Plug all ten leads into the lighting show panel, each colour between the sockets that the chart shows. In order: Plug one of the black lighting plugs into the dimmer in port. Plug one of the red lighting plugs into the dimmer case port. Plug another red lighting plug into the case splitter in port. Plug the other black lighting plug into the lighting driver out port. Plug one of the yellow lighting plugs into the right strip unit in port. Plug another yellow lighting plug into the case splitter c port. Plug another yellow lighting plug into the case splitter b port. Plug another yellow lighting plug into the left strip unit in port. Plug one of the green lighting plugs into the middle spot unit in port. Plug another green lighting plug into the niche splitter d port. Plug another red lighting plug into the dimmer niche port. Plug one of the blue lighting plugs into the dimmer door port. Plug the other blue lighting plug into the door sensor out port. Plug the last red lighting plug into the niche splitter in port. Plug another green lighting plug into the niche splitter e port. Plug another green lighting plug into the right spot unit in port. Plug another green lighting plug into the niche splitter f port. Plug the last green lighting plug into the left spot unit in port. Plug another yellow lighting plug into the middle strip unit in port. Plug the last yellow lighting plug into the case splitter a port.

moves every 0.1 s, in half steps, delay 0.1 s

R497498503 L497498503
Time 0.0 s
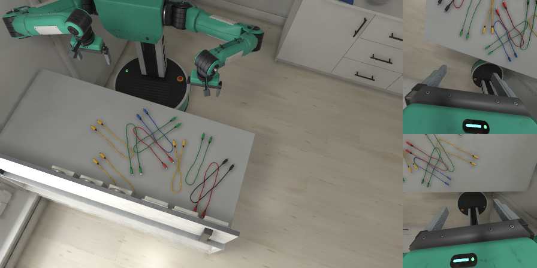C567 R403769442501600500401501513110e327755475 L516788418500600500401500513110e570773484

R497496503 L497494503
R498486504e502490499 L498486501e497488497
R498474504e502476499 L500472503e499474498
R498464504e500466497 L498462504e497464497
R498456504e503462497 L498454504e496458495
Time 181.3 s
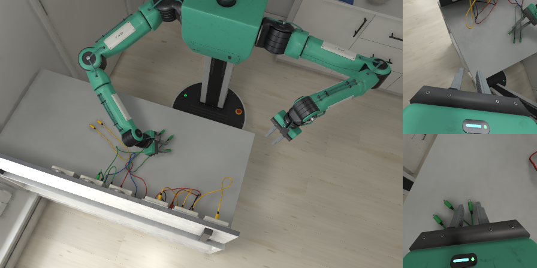C567 R476857379564577506510500400029e397781451 L585788367464592482438492578031e683748426

R503534503
R501524502
R500518503
R498508501
hold
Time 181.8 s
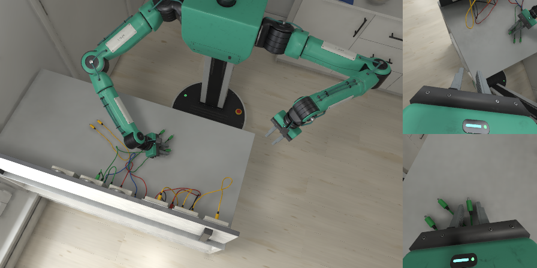C567 R476864379564577505509499400029e399785451 L585788367464592482438492578031e683748426

R498502501500500500470
hold
hold
hold
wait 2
R498482504500502500500
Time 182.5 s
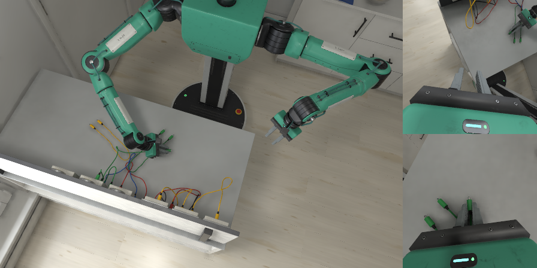C567 R476864379564576505509499400012e399785451 L585788367464592482438492578031e683748426

R492462507500506500500
R477442510500516500500
R459436517499526498500e454458548
R442434525499536498500
R432432528500544500500
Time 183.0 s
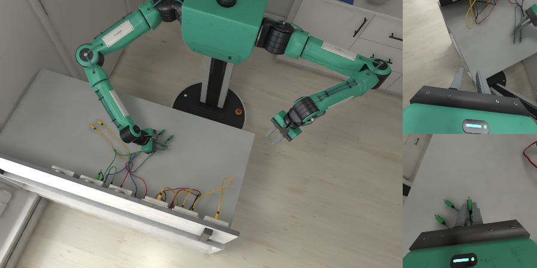C567 R470852381564576495494499400012e389776462 L585788367464592482438491578031e684748426

R426434531502550499500
R421436532502552499500
R421438532502552499500e464450596
R422438529500552500500e473450590
R419438523500554500500
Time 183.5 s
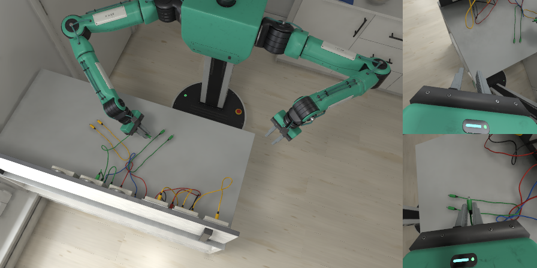C567 R449835389555576467449500414012e377762488 L585788367465592482438492578031e683748426

R417438515500554500500
R415438497500552500500
R416440478502550499500
R419446457502546499500
R422452441500542500500
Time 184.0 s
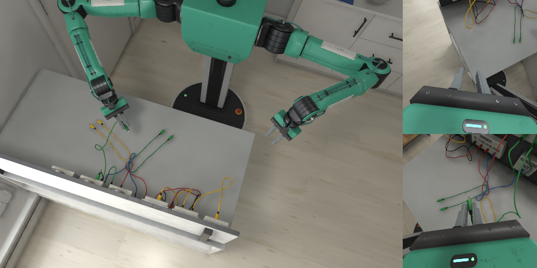C567 R426818388534576445414500448012e375756503 L585788367465592482438492578031e683748425

R425452439498540501500e502480472 Le499498498
R424450441500540503500
R423446443500542503500
R423448443500542500500
R425452439500540500500
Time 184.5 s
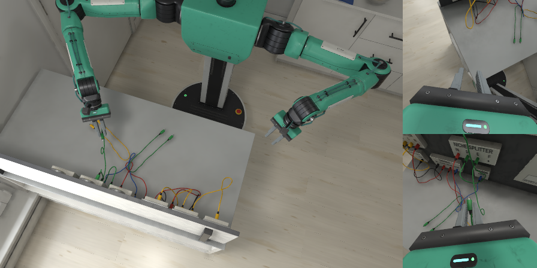C567 R405805371510576436401500484012e376751495 L585788367465592482438492578031e683747426

R432460432500538500500
R441470424498542501500e516482424
R454478421500544503500e522480414
R475488426500534503500e527488410
R493496434498524501500e528496420
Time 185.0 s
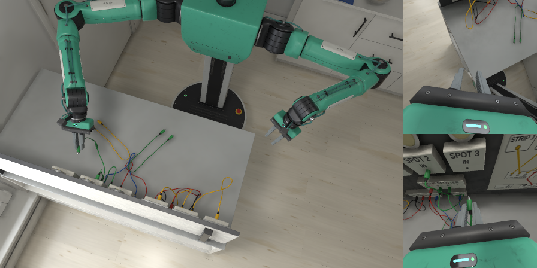C567 R389797351486576437402500522012e381747475 L585788367465592482438492578031e683747426

R503500452498512501500
R508498466
R507498486500500500500
hold
R500500503
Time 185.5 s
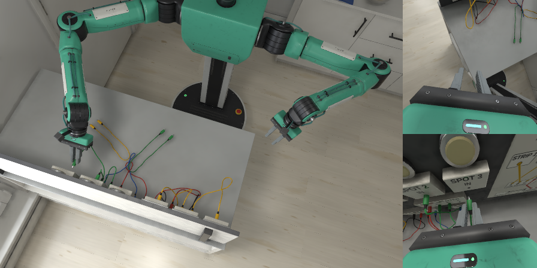C567 R390797341481576438404500529012e384747467 L585788367465592482438492578031e683748426

hold
hold
R493492495
R486486491
R488490486
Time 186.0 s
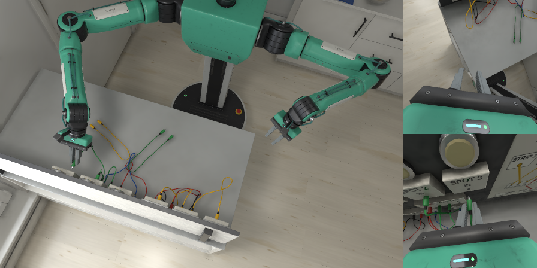C567 R389796340481576438404500529012e384747466 L585788367465592482438492578031e683748426

R492496485
R495498486
R495496486
R495496488
R495496488
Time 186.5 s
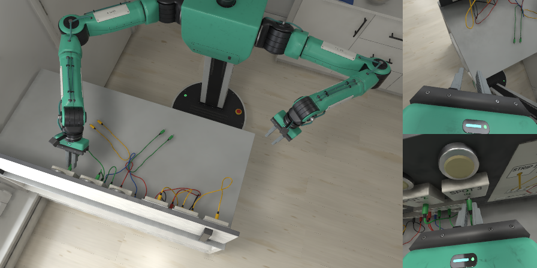C567 R387796336481577438404500529012e386747463 L585788367465592482438492578031e683748426

R494498487
R495498486
R494498487
R495498488
hold
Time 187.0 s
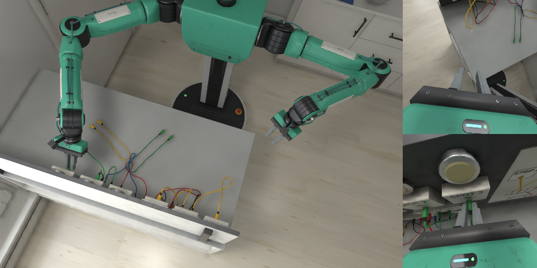C567 R387796334482577439404500529012e387748460 L585788367464592482438492578031e683748425

hold
hold
R497498497
R500498503500500500515
hold
hold
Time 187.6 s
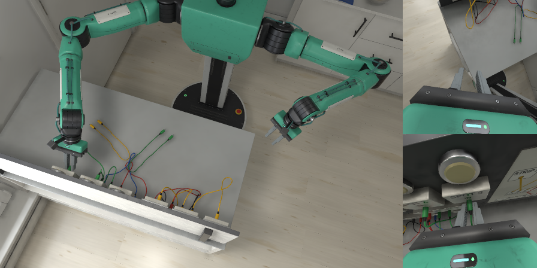C567 R387796334482578440404500529027e387748460 L585788366465592482438492578031e683748426

hold
R501496510
R507494526e492494515
R513490542e485488532
R519486564500500500503e479488548
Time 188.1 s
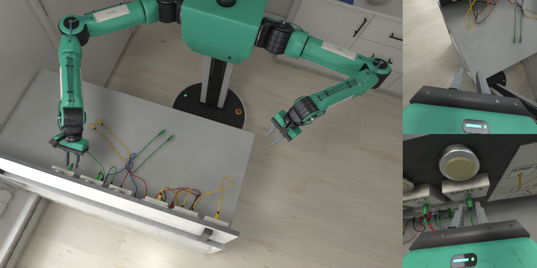C567 R388795339481577439404500529027e385746464 L585788367465592482438492578031e684747426

R526488578500496500504
R536490589500488500500
R546498595500476500500
R558512590500460500500
R566526581502446499500e483516571
